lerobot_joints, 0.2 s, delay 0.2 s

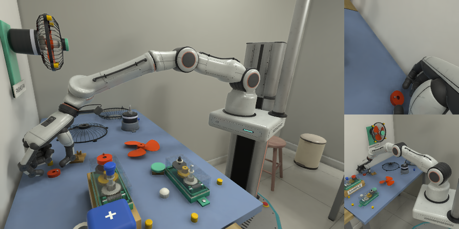R joints 24 71 41 -134 -46 136, 877 -254 811, 4 1 -100, 98 18 4, 26, tips 23 33 155, 23 100 157, 9 62 106, -14 57 94, -30 55 84. Torso joints 516. Base. Camera 975 368 1176, -70 -66 -29, -69 72 4
{"j1.pos": 23.9, "j2.pos": 70.6, "j3.pos": 41.4, "j4.pos": -133.5, "j5.pos": -45.6, "j6.pos": 135.7, "grip.pos": 19, "thumb_x.pos": 23.3, "thumb_y.pos": 33.4, "thumb_z.pos": 154.9, "index_x.pos": 23.4, "index_y.pos": 100.1, "index_z.pos": 156.6, "middle_x.pos": 8.6, "middle_y.pos": 61.6, "middle_z.pos": 105.8, "ring_x.pos": -13.9, "ring_y.pos": 57.0, "ring_z.pos": 93.8, "little_x.pos": -30.2, "little_y.pos": 55.4, "little_z.pos": 84.3, "t1.pos": 515.8, "forward.pos": 0.0, "left.pos": 0.0, "turn_left.pos": 0.0}

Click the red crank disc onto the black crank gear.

{"j1.pos": 23.9, "j2.pos": 71.8, "j3.pos": 41.1, "j4.pos": -133.1, "j5.pos": -44.6, "j6.pos": 134.6, "grip.pos": 12, "thumb_x.pos": 24.3, "thumb_y.pos": 40.4, "thumb_z.pos": 154.9, "index_x.pos": 24.7, "index_y.pos": 93.4, "index_z.pos": 156.6, "middle_x.pos": 8.6, "middle_y.pos": 61.6, "middle_z.pos": 105.7, "ring_x.pos": -14.0, "ring_y.pos": 57.0, "ring_z.pos": 93.6, "little_x.pos": -30.2, "little_y.pos": 55.9, "little_z.pos": 83.9, "t1.pos": 515.9, "forward.pos": 0.1, "left.pos": 0.0, "turn_left.pos": 0.0}
